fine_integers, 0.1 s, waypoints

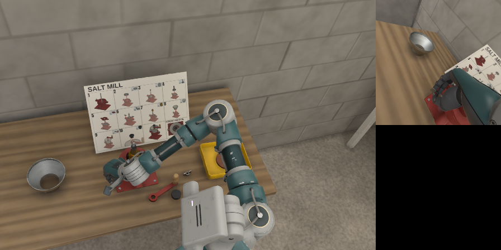R 525 10 886, 0 0 -100, 99 14 0, 8, tips 15 34 124, 23 59 126, 6 56 125, -10 42 56, -22 41 51. Base. Camera -87 302 2153, 42 -43 -80, -61 -78 10
52531,990,88602,20554,23711,5,818,1495,3404,12445,2347,5860,12558,589,5583,12503,-1040,4194,5619,-2175,4094,5094,0,0,0

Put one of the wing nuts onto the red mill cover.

53973,-222,91588,20133,24069,-1,0,1584,4550,12146,2208,5141,12323,587,5089,12286,-978,4147,5655,-2095,4018,5132,-9,-17,-3
